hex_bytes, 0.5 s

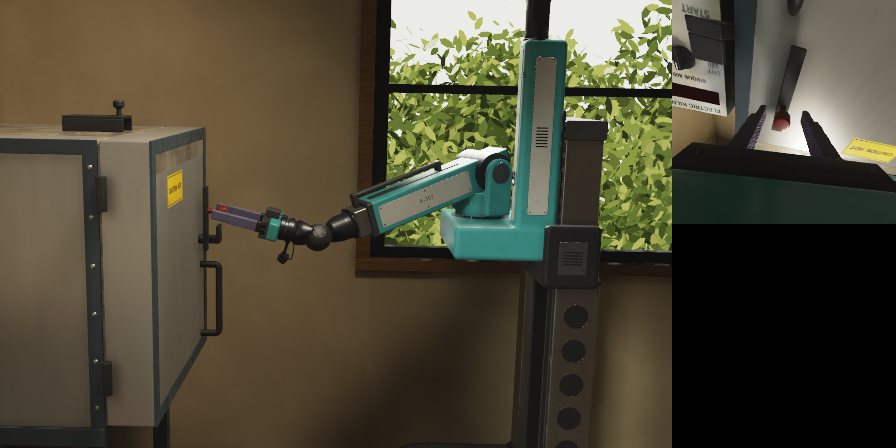R -301 319 2078, -97 -24 -1, -1 9 -100, 64. Camera 1425, 0 16 99, 100 -2 0

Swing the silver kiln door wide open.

8C48077C48118A980B80F
